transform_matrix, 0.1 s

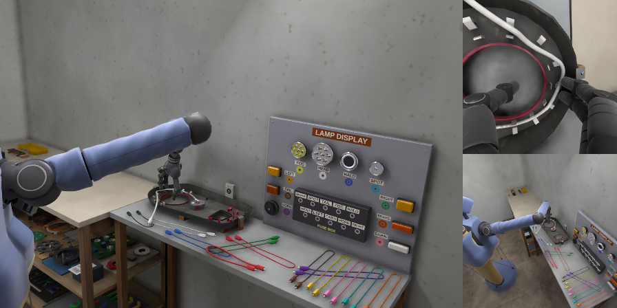R 721 -691 54, 23 12 -97, 85 45 26, 78, tips 0 -51 177, 15 50 178, -15 50 178. Base. Camera -1273 -595 832, 94 -19 -28, -19 -98 4
matrix: -0.465 0.855 0.231 0.721 0.885 0.449 0.121 -0.691 0.000 0.261 -0.965 0.054; gripper: 0.078; thumb: 0.000 -0.051 0.177; index: 0.015 0.050 0.178; middle: -0.015 0.050 0.178
base: 0.000 0.000 0.000

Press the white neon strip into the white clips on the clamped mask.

matrix: -0.465 0.854 0.232 0.717 0.885 0.448 0.125 -0.693 0.003 0.264 -0.965 0.049; gripper: 0.077; index: 0.015 0.049 0.178; middle: -0.015 0.049 0.178
base: 0.000 0.000 -0.001
